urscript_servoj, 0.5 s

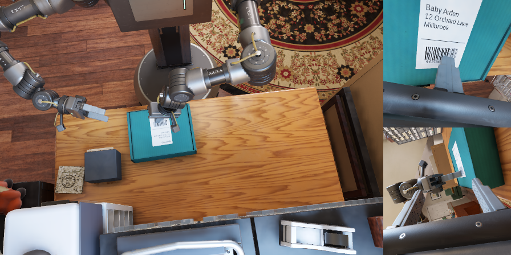R joints 66 80 -95 119 2 28 -26, 467 -266 141, 34 92 -18, -7 -17 -98, 80. L joints 97 5 -101 100 -56 2 7, 486 -76 77, 1 -38 -93, 2 -93 38, 0. Torso joints 627. Base. Camera 862 39 1160, -29 1 -96, 12 99 -3
servoj([1.1572, 1.4023, -1.6626, 2.0850, 0.0328, 0.4922, -0.4575]) # right
rq_move(70) # right
servoj([1.6996, 0.0848, -1.7682, 1.7385, -0.9821, 0.0320, 0.1289]) # left
rq_move(255) # left
set_torso([0.627])
set_base([0.000, 0.000, 0.0000])

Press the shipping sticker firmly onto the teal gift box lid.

servoj([1.1578, 1.4030, -1.6623, 2.0866, 0.0324, 0.4915, -0.4573]) # right
servoj([1.7074, 0.0864, -1.7606, 1.7441, -0.9896, 0.0392, 0.1358]) # left
